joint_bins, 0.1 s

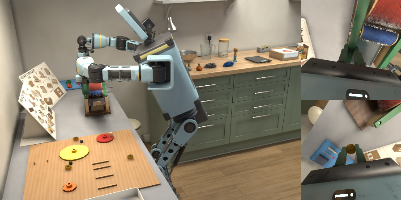R joints 123 40 -93 54 -86 97 -156, 630 -402 1042, 0 0 -100, 18 98 0, 27. L joints 114 4 -90 72 -91 87 -8, 545 -31 961, 5 -3 -100, -97 -24 -4, 19. Torso joints 433. Base. Camera 20 1848 1620, 4 -93 -36, -100 -3 -4

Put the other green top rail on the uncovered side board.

128 128 128 128 128 128 128 2 128 127 127 126 128 130 127 0 128 128 128 128
